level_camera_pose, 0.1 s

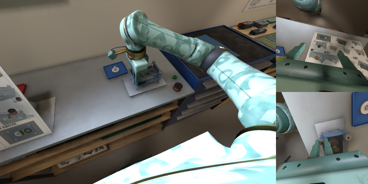R -6 353 325, 0 100 0, -38 0 92, 16. L -422 174 88, 1 100 0, -94 1 -35, 110. Base. Head -21 55. Camera 1280, 0 82 57, 100 0 0
R498588331500600500462500592016 L394543272501600500406501465110 B500500500 E500500

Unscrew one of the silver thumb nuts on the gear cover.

R498588331500600500494500600026 L394544272
